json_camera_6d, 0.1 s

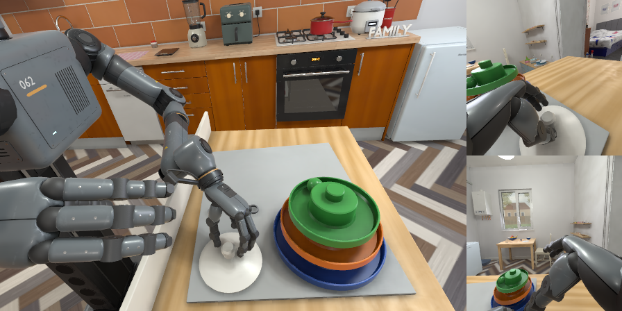R -116 54 258, 61 16 78, 79 -16 -59, 96, tips 17 -13 122, 29 106 123, 6 107 125, -18 107 121. L -8 198 524, -1 99 15, -88 -7 46, 46, tips 17 -16 123, 26 -78 124, 6 -78 125, -13 -40 67. Camera 531, -10 -80 -59
{"right": {"position": [-0.116, 0.054, 0.258], "rotation": [-0.033, -0.975, 0.222, 0.790, -0.161, -0.591], "gripper": 0.096, "thumb": [0.017, -0.013, 0.122], "index": [0.029, 0.106, 0.123], "middle": [0.006, 0.107, 0.125], "ring": [-0.018, 0.107, 0.121]}, "left": {"position": [-0.008, 0.198, 0.524], "rotation": [-0.468, 0.126, -0.875, -0.884, -0.074, 0.462], "gripper": 0.046, "thumb": [0.017, -0.016, 0.123], "index": [0.026, -0.078, 0.124], "middle": [0.006, -0.078, 0.125], "ring": [-0.013, -0.040, 0.067]}}

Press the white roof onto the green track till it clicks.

{"right": {"position": [-0.116, 0.054, 0.258], "rotation": [-0.032, -0.975, 0.222, 0.790, -0.161, -0.592], "gripper": 0.096, "thumb": [0.017, -0.013, 0.122], "index": [0.029, 0.106, 0.124], "middle": [0.006, 0.107, 0.125], "ring": [-0.018, 0.107, 0.121]}, "left": {"position": [-0.008, 0.204, 0.525], "rotation": [-0.468, 0.127, -0.875, -0.884, -0.073, 0.462], "gripper": 0.036, "thumb": [0.017, -0.020, 0.123], "index": [0.026, -0.074, 0.124], "middle": [0.006, -0.073, 0.125], "ring": [-0.013, -0.040, 0.067]}}
